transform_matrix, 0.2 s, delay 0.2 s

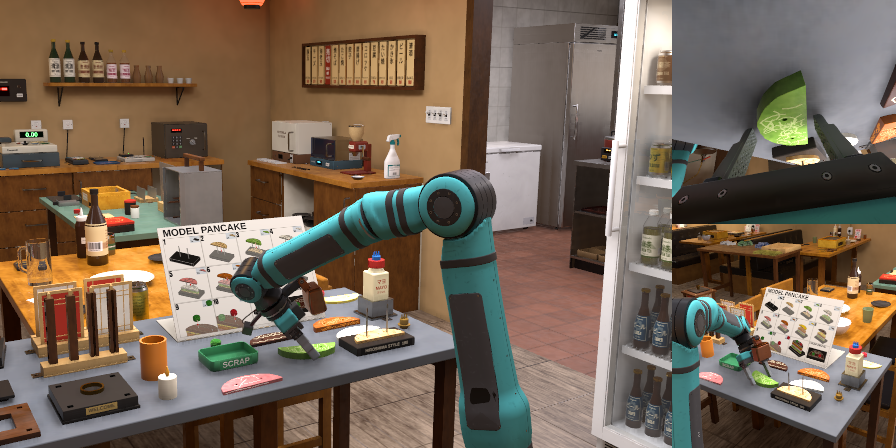R 571 180 18, -10 -60 -80, 99 -16 0, 76. Base. Camera -963 861 645, 88 -43 -19, -44 -90 1
matrix: 0.127 0.987 -0.095 0.571 0.786 -0.159 -0.597 0.180 -0.605 0.001 -0.797 0.018; gripper: 0.076
base: 0.000 0.000 0.000

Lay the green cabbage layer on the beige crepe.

matrix: 0.127 0.987 -0.094 0.571 0.791 -0.158 -0.591 0.179 -0.598 0.001 -0.801 0.017; gripper: 0.036
